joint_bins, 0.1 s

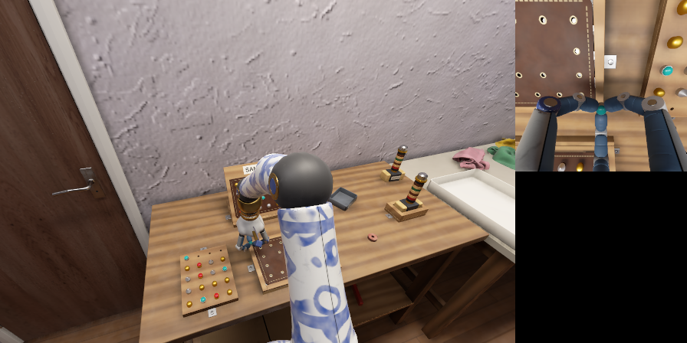R joints 9 32 9 104 -7 45 -55, 520 -17 55, 0 0 -100, 52 86 0, 11, tips 0 -13 132, 12 7 132, -11 7 132. Torso joints 537. Base. Camera 24 123 729, 78 -26 -57, -32 -95 0

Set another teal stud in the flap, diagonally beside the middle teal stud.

137 127 128 130 128 127 118 0 128 128 128 128 128 128 128 128 128 128 128 128 128
